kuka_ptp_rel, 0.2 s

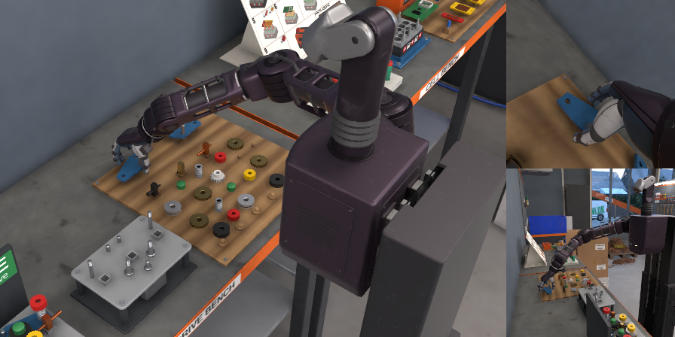R joints 75 27 -104 65 55 -37 51, 641 -121 908, 0 0 -100, 99 16 0, 58, tips 13 4 105, 20 75 106, 5 75 105, -8 34 55, -18 33 50. Torso joints 766. Base. Camera -275 717 1990, 42 -61 -67, -81 -59 3

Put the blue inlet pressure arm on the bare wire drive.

GRIP(53.4)
SET_thumb({thumb_x -0.1, thumb_y 3.0, thumb_z -0.2})
SET_index({index_x 0.0, index_y -4.2, index_z 0.0})
SET_middle({middle_x 0.0, middle_y -5.2, middle_z 0.0})
